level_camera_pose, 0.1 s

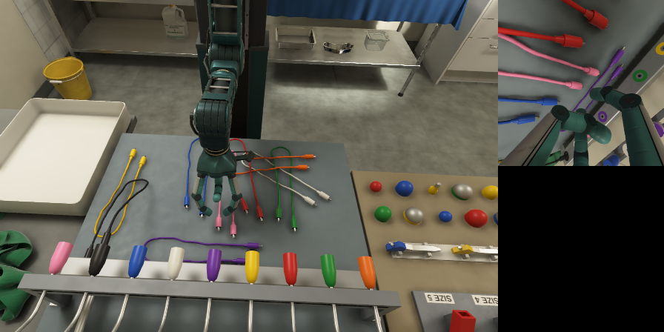R -60 612 342, 0 83 -56, 1 -56 -83, 35, tips 0 30 107, 21 12 152, -21 12 152. Base. Camera 1526, 2 79 61, 100 -3 0
R485653336500583444501444417035t500500500i500500500m500500500 B500500500

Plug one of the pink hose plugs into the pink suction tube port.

R485654336501582443501443418035
